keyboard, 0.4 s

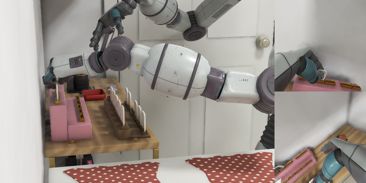R -119 221 1691, -10 65 -75, -77 43 47, 119, tips 21 -14 152, 30 130 154, 6 130 155. L -252 307 1345, -42 60 68, 89 12 44, 2, tips 21 -47 153, 30 -69 155, 6 -70 156. Base. Camera 482, 0 25 97, 100 1 0

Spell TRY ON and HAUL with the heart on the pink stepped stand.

L> z12 thumb 0 8 0 index 0 -8 0 middle 0 -8 0
